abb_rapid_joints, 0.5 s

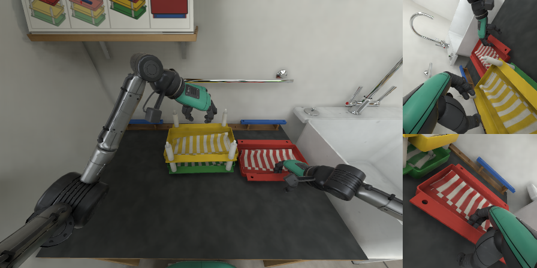R joints -17 73 2 130 34 -53 49, 426 -310 24, 1 1 -100, 100 0 1, 55, tips 15 12 124, 24 82 125, 6 82 125, -10 40 66, -22 39 59. L joints 57 14 -28 106 55 -93 -47, 535 8 238, 42 -1 -91, 0 100 -1, 36, tips 15 -21 124, 24 -72 125, 6 -72 125, -10 -40 66, -21 -39 60. Torso joints 200. Base. Head 0 33. Camera 167 0 512, 73 0 -68, 0 -100 0
T_ROB_R: MoveAbsJ [-17.1,72.7,2.5,129.6,34.1,-52.6,48.7], vmax, fine, tool0;
T_ROB_R: g_MoveTo 54.8;
T_ROB_R: Set_thumb [14.6,12.1,124.3];
T_ROB_R: Set_index [23.6,81.8,124.7];
T_ROB_R: Set_middle [6.2,82.0,125.4];
T_ROB_R: Set_ring [-9.8,40.3,65.5];
T_ROB_R: Set_little [-21.6,39.4,59.1];
T_ROB_L: MoveAbsJ [57.4,14.1,-28.4,105.8,55.2,-93.2,-46.6], vmax, fine, tool0;
T_ROB_L: g_MoveTo 36.1;
T_ROB_L: Set_thumb [15.1,-21.2,124.4];
T_ROB_L: Set_index [24.1,-72.3,125.4];
T_ROB_L: Set_middle [6.5,-72.3,125.1];
T_ROB_L: Set_ring [-9.8,-40.1,66.2];
T_ROB_L: Set_little [-21.1,-38.8,59.8];
Set_torso [199.9];
Set_base [0.0,0.0,0.0];
Set_head [0.1,32.9];

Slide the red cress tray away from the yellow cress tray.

T_ROB_R: MoveAbsJ [-17.0,72.7,2.3,129.6,34.1,-52.7,48.7], vmax, fine, tool0;
T_ROB_R: g_MoveTo 54.3;
T_ROB_R: Set_thumb [14.7,12.9,124.3];
T_ROB_R: Set_index [23.6,80.8,125.6];
T_ROB_R: Set_middle [6.1,81.1,125.3];
T_ROB_R: Set_ring [-9.9,40.3,65.7];
T_ROB_R: Set_little [-21.4,39.4,59.2];
T_ROB_L: MoveAbsJ [57.4,14.2,-28.3,105.8,55.3,-93.2,-46.7], vmax, fine, tool0;
T_ROB_L: g_MoveTo 36.4;
T_ROB_L: Set_thumb [15.3,-21.2,124.4];
T_ROB_L: Set_index [24.1,-71.7,125.3];
T_ROB_L: Set_middle [6.4,-71.8,125.0];
T_ROB_L: Set_ring [-9.9,-40.2,65.6];
T_ROB_L: Set_little [-20.9,-38.7,59.9];
Set_base [-20.3,1.0,0.0];
